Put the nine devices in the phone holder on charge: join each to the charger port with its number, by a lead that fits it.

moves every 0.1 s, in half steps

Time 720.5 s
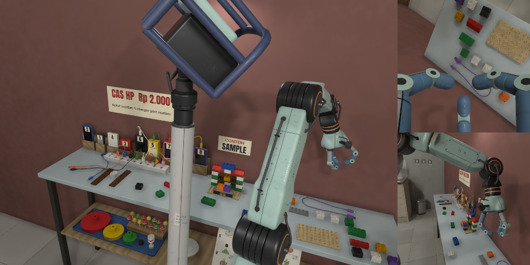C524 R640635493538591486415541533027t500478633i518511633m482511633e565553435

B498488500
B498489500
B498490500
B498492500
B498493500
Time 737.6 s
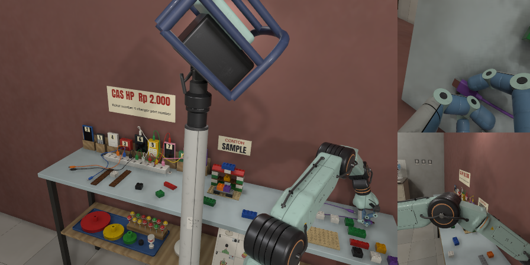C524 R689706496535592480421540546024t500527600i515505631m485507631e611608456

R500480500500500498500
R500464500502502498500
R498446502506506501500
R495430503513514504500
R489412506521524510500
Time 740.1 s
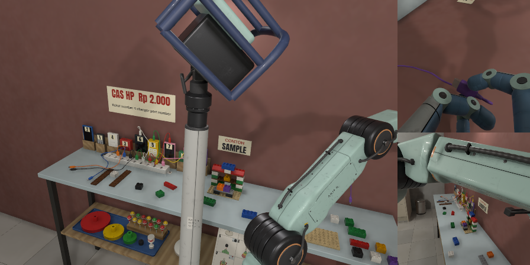C524 R657602510449539577505412547024t500527600i515505631m485508631e611574427

R458408473507502493500
R456420450500508498500
R455440428497512504500
R452462413496514512500
R448482408493518515500
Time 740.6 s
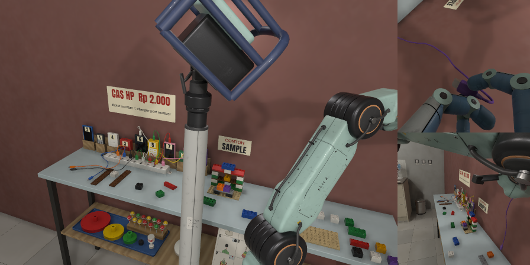C524 R645585493456537582512412547024t500527600i515505631m485508631e592555416

R450496409493520515500
R456500414493518515500
R465502429494514511500
R475502445495512507500
R481502458497510506500
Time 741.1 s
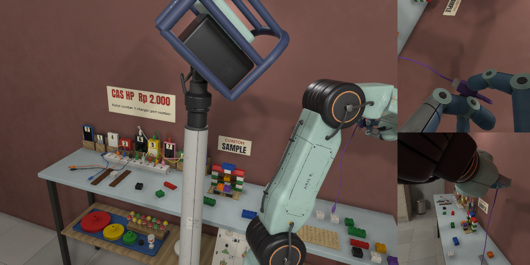C524 R635585473466536587529416546024t500527600i515505631m485508631e573545407

R487502469497508504500
R489502478498506502500
R492500485498504502500
hold
R500500498
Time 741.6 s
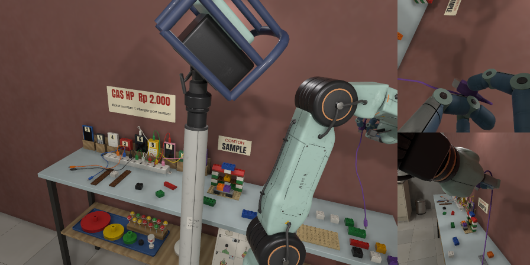C524 R633585469469537588532417546024t500527600i515505631m485508631e567543405

hold
hold
hold
hold
hold
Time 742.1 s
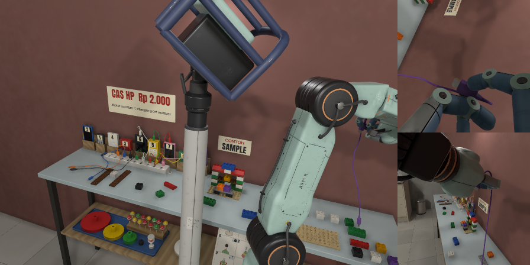C524 R633585469469537588532417546024t500527600i515505631m485508631e567543405

hold
hold
hold
hold
hold
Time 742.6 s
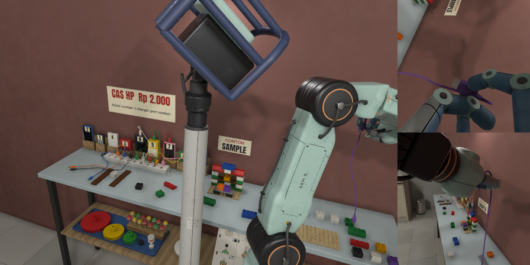C524 R633585469469537588532417546024t500527600i515505631m485508631e567543405

hold
hold
hold
hold
hold
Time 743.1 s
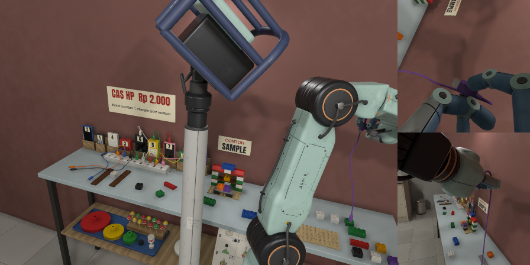C524 R633585469469537588532417546024t500527600i515505631m485508631e567543405

hold
hold
hold
hold
hold
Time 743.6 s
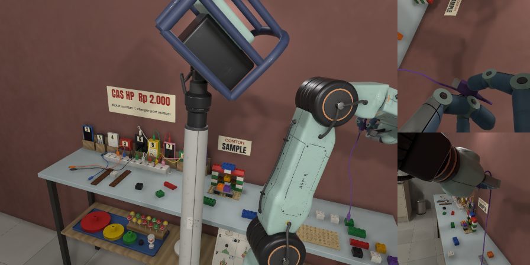C524 R633585469469537588532417546024t500527600i515505631m485508631e567543405

hold
hold
hold
hold
hold
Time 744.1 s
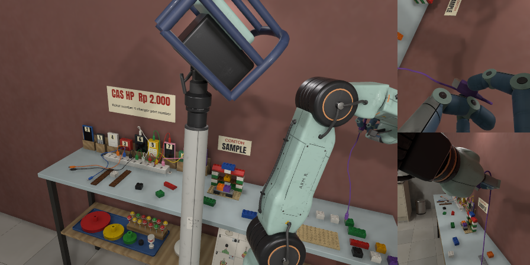C524 R633585469469537588532417546024t500527600i515505631m485508631e567543405

hold
hold
hold
hold
hold
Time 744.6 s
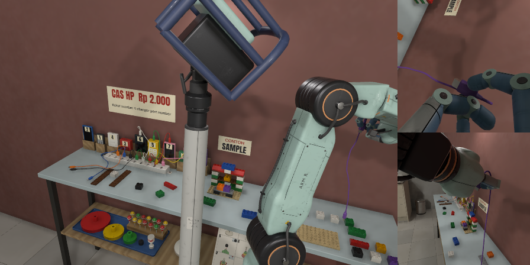C524 R633585469469537588532417546024t500527600i515505631m485508631e567543405

hold
hold
hold
hold
hold
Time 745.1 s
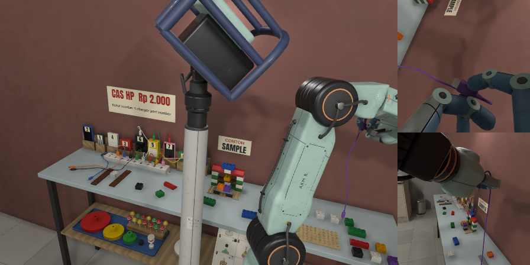C524 R633585469469537588532417546024t500527600i515505631m485508631e567543405

hold
hold
hold
hold
hold
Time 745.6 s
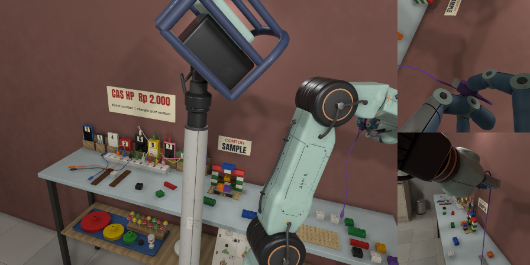C524 R633585469469537588532417546024t500527600i515505631m485508631e567543405

hold
hold
hold
hold
hold
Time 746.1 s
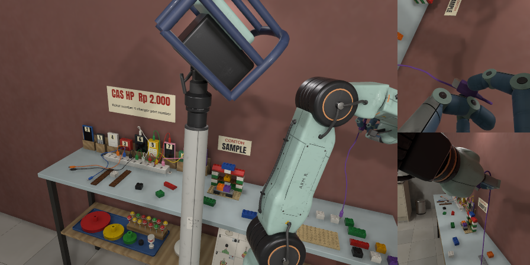C524 R633585469469537588532417546024t500527600i515505631m485508631e567543405

hold
hold
hold
hold
hold
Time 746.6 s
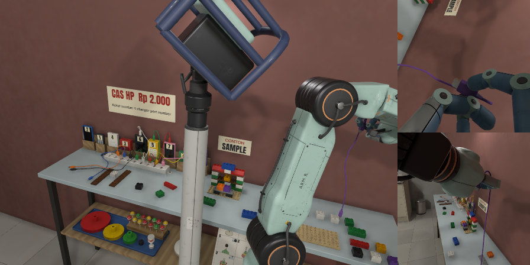C524 R633585469469537588532417546024t500527600i515505631m485508631e567543405

hold
hold
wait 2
B500502500
B501503500
B501504500
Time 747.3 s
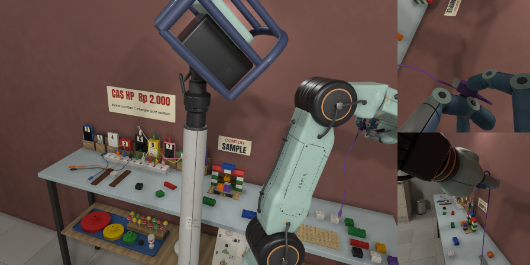C524 R632585469469537588532417546024t500527600i515505631m485508631e567544406

B501505500
B501506500
B501507500
B502509500
B502510500
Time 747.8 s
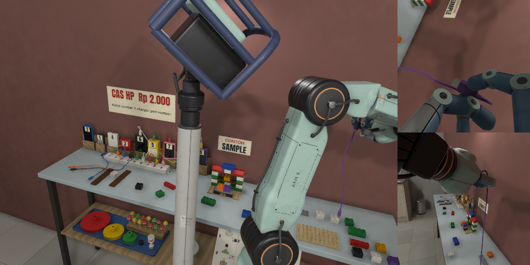C524 R629585470469537588532417546024t500527600i515505631m485508631e563544407

B502511500
B502512500
B503513500
B503514500
B503515500
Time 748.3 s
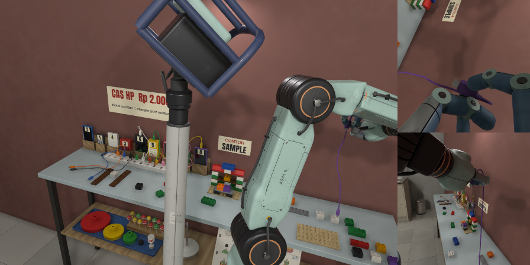C524 R622585473469537588532417546024t500527600i515505631m485508631e557544409

B503516500
B503517501
B503518501
B504519500
B504520500
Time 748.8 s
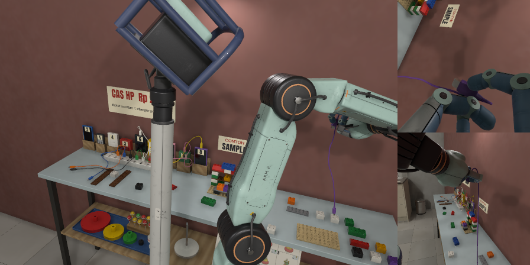C524 R613585477469537588532417546024t500527600i515505631m485508631e548544413

B504522500
B504522500
B505524500
B505524500
B505525500
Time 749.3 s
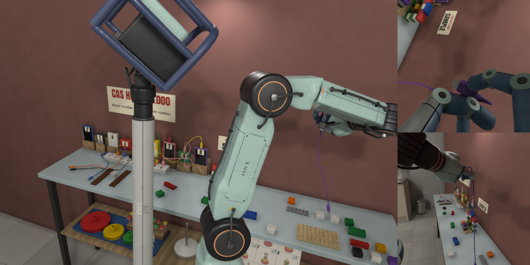C524 R601585481469537588532417546024t500527600i515505631m485508631e536544417

B505526500
B505527500
B505528501
B506529501
B506530500
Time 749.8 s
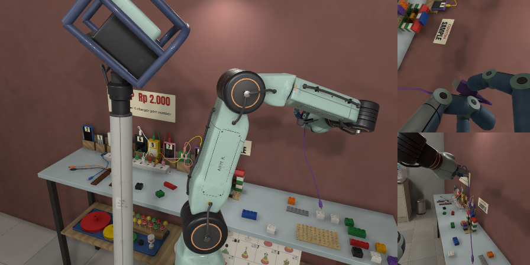C524 R586585487469537588532417546024t500527600i515505631m485508631e522544423

B506530500
B506531500
B506532500
B506533500
B507534500
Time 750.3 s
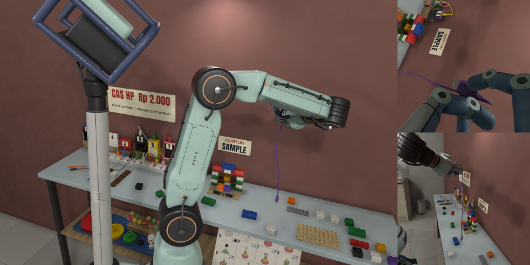C524 R570585493469537588532417546024t500527600i515505631m485508631e506544429

B507534501
B507535501
B506535500
B507536500
B507537500
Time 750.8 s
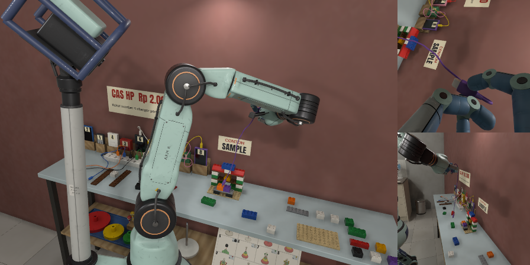C524 R551585500469537587532417546024t500527600i515505631m485508631e488544436

B507537500
B507538500
B507538501
B507538501
B508539500
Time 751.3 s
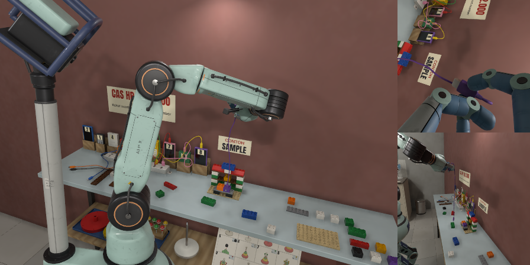C524 R531585508469537587532417546024t500527600i515505631m485508631e468543443

B508540500
B508539500
B508540500
B508540500
B508541501
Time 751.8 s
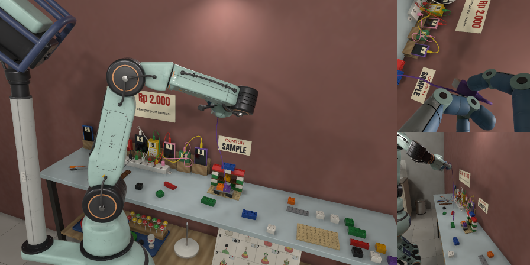C524 R511585516469537587532417546024t500527600i515505631m485508631e447544451

B508540501
B508541500
B508542500
B508542500
B508541500
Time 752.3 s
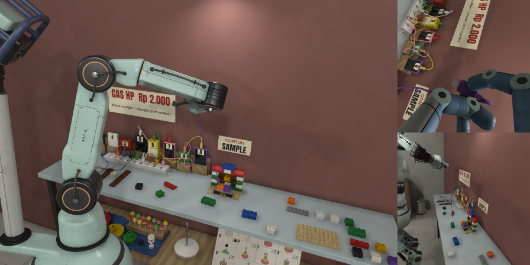C524 R489585524469537587532417546024t500527600i515505631m485508631e426544459

B508541501
B508542501
B508542500
B508541500
B508541500
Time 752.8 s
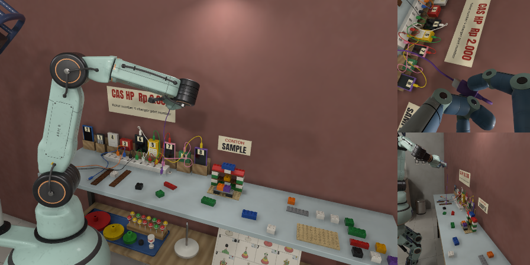C524 R467585532468537587532417547024t500527600i515505631m485508631e404543467

B508542501
B508542501
B508541500
B508541500
B508541500
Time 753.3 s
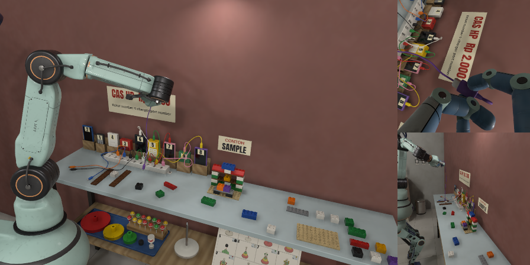C524 R445585540468537587532417547024t500527600i515505631m485508631e383543475

B508540500
B508541500
B507540501
B507540501
B508540500
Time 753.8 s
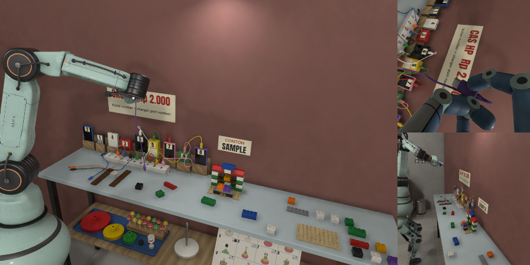C524 R424585548468537587532417547024t500527600i515505631m485508631e362544483

B508539500
B508539500
B507538500
B507538500
B507537501
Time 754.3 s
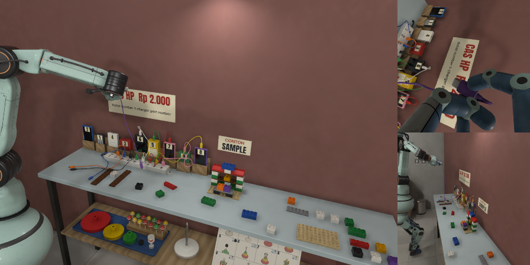C524 R404585555468537587532417547024t500527600i515505631m485508631e341544490

B507537501
B507536500
B507535500
B507535500
B507535500
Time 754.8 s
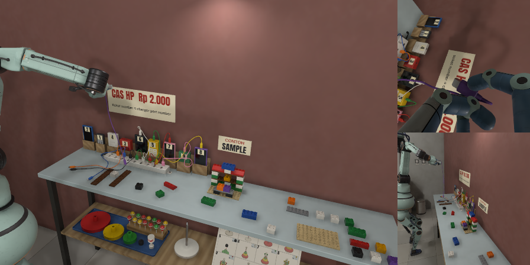C524 R386585562468537587532417547024t500527600i515505631m485508631e323543497

B507534500
B506533501
B506533501
B506532500
B506531500
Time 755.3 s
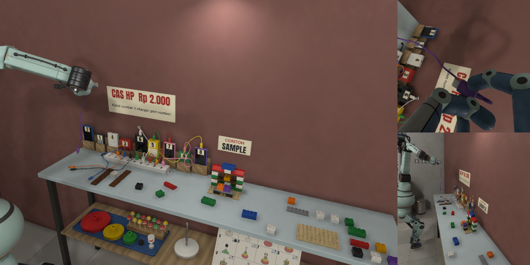C524 R368585569468537587531417547024t500527600i515505631m485508631e305544504

B506530500
B506529500
B506529500
B505528500
B505527500
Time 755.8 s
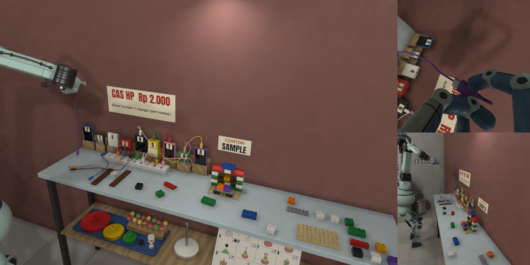C524 R353585574468537587531417547024t500527600i515505631m485508631e290544509

B505526501
B505524501
B504523500
B504523500
B504523500
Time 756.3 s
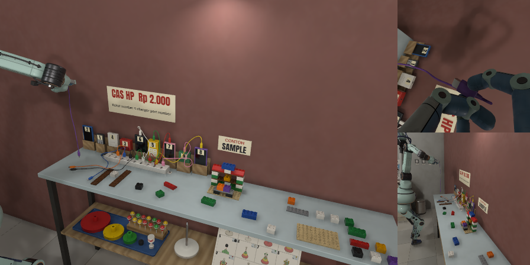C524 R341585579468537587531417547024t500527600i515505631m485508631e277543514

B505522500
B504520500
B504519500
B503518500
B503517500
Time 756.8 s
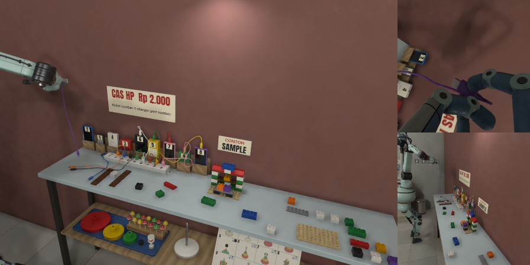C524 R330585582468537587531417547024t500527600i515505631m485508631e267544518

B503516500
B503515500
B503514500
B503513501
B502512501
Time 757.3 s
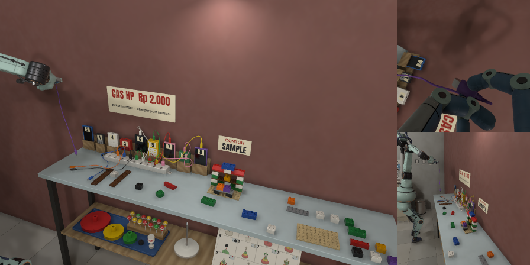C524 R323585585468537587531417547024t500527600i515505631m485508631e259543520

B502510500
B502509500
B502508500
B501507500
B501506500
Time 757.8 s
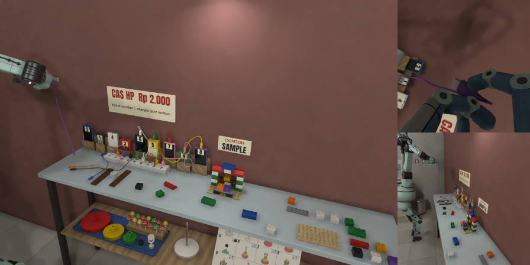C524 R319585587468537587531417547024t500527600i515505631m485508631e255543522

B501505500
B501504500
hold
B500501500
hold
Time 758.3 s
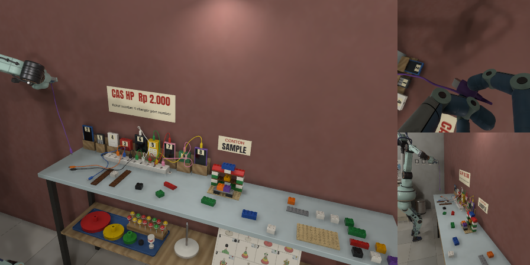C524 R317585587468537587531417547024t500527600i515505631m485508631e253543523

hold
hold
hold
hold
hold
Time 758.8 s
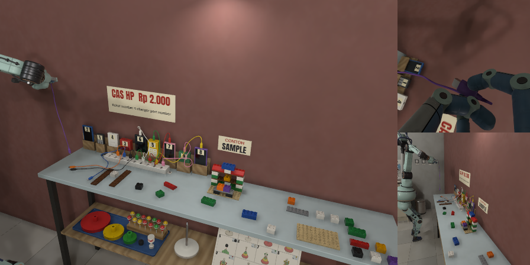C524 R317585587468537587531417547024t500527600i515505631m485508631e253543523

hold
hold
hold
hold
hold
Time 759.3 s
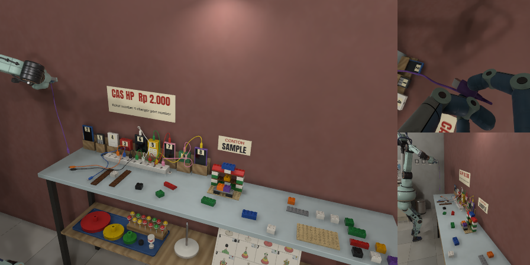C524 R317585587468537587531417547024t500527600i515505631m485508631e253543523

hold
hold
hold
hold
hold
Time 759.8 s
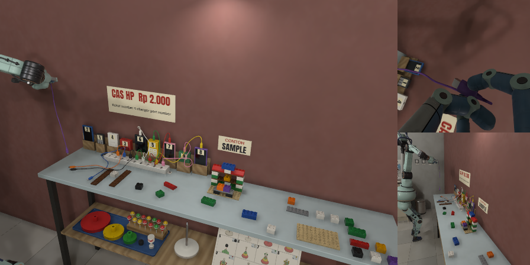C524 R317585587468537587531417547024t500527600i515505631m485508631e253543523

hold
hold
hold
hold
hold
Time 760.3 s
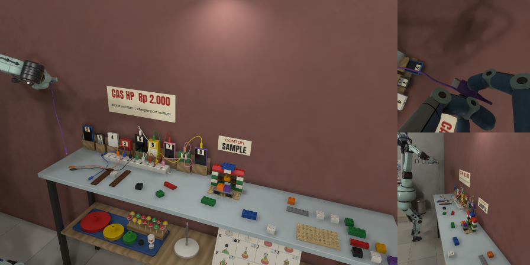C524 R317585587468537587531417547024t500527600i515505631m485508631e253543523

hold
hold
hold
hold
hold
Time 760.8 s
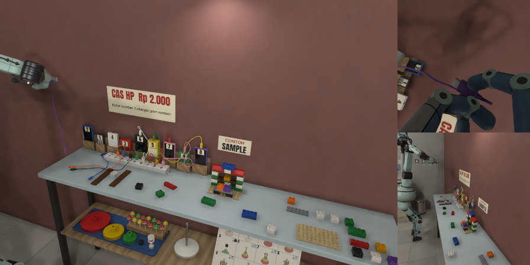C524 R317585587468537587531417547024t500527600i515505631m485508631e253543523

hold
hold
hold
hold
hold
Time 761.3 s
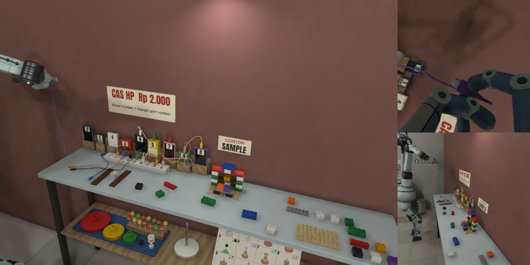C524 R317585587468537587531417547024t500527600i515505631m485508631e253543523

hold
hold
hold
hold
hold
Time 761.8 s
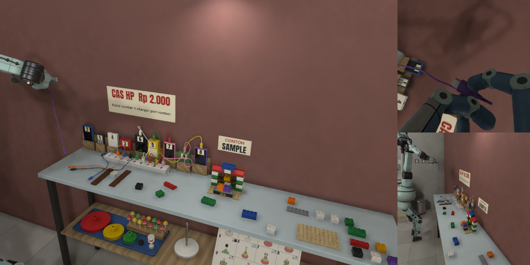C524 R317585587468537587531417547024t500527600i515505631m485508631e253543523

hold
hold
hold
hold
hold
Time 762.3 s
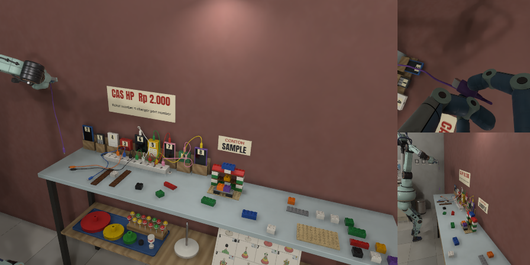C524 R317585587468537587531417547024t500527600i515505631m485508631e253543523

R499506508
R497512516
R497520526
R496528532
R497532536
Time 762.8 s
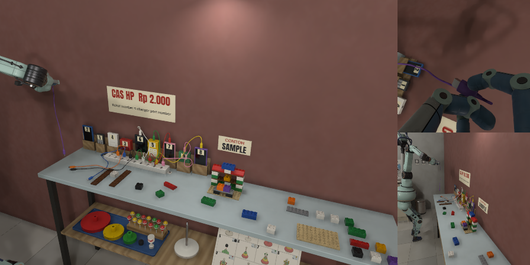C524 R316590593467537587531417547024t500527600i515505631m485508631e254544524

R495532538
R495530538
R497530538
R497532538
R495532538
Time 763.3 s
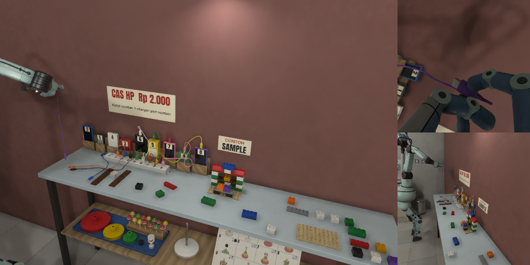C524 R315599604467537587531417547024t500527600i515505631m485508631e257545527

R495532538
R495530538
R496528534
R497524526
R499528518
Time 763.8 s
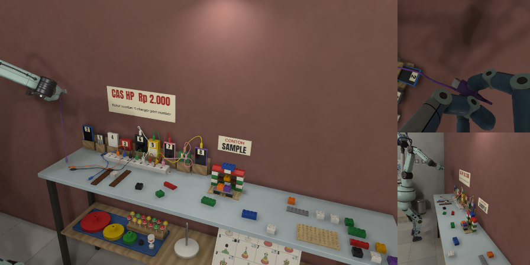C524 R314607613467537587531418547024t500527600i515505631m485508631e260547530

R500534510
R505540505
R512542500
R527544499
R541546497
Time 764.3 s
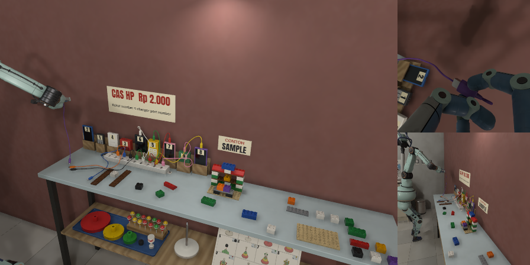C524 R318618613467537587531417547024t500527600i515505631m485508631e267550533

R551552497499506496500
R558558496495510493500
R558560494492514488500
R560562495490516486500
R558562496491520484500
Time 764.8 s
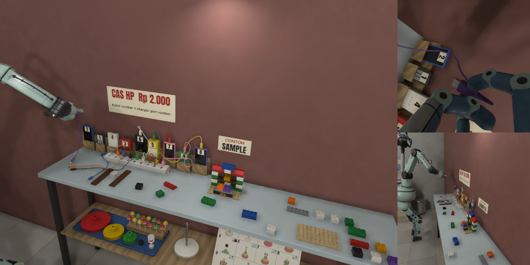C524 R334634612480544587529418549024t500527600i515505631m485508631e278556536

R556562496489522484500
R556564496487524481500
R555564498487524481500
R555562498487524481500
R555564498487524481500
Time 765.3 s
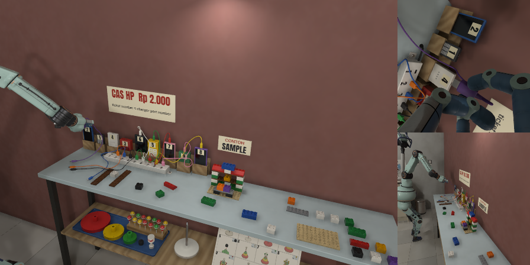C524 R350652611506555583526419552024t500527600i515505631m485508631e283560538

R555564500487524481500
R555564502489522482500
R556564504489522482500
R556562506491520484500
R550558507492516488500
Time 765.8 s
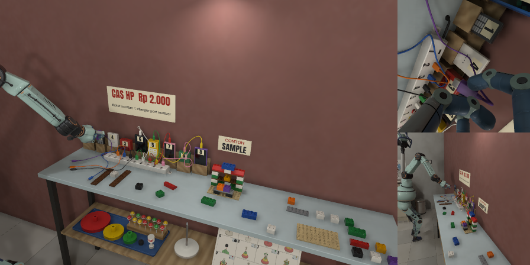C524 R366670612529560575523420555024t500527600i515505631m485508631e290568544

R546552506494512491500
R537542507
R528530505
R516516503
hold
